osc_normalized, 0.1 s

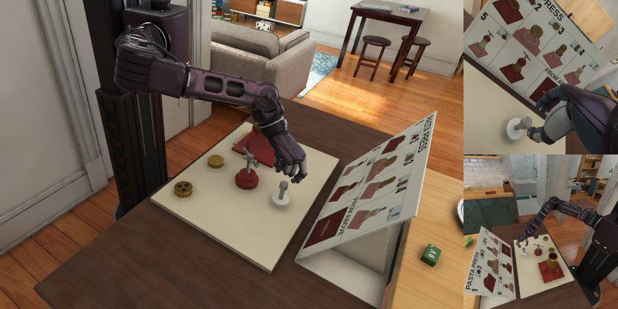R 576 -306 963, 0 0 -100, 96 -27 0, 34, tips 13 16 104, 20 63 105, 5 63 105, -8 34 56, -18 33 50. Base. Camera 621 -891 1449, -25 75 -61, 93 36 7

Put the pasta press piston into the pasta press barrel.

[0.000, 0.003, -0.055, 0.000, 0.000, 0.000, 0.21, 0.001, 0.015, 0.001, -0.001, -0.015, -0.004, 0.000, -0.016, 0.000, 0.000, 0.000, 0.000, 0.000, 0.000, 0.000, 0.000, 0.000, 0.000]
